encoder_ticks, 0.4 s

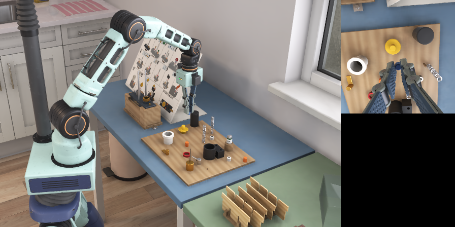R joints -25 36 13 86 -8 59 -83, 489 315 124, 1 1 -100, 84 55 1, 11. Torso joints 409. Base. Camera 188 -1323 1001, 12 87 -48, 99 -13 1
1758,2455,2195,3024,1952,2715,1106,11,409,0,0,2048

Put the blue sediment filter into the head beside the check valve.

1677,2414,2217,2985,1953,2800,1189,8,409,0,0,2048
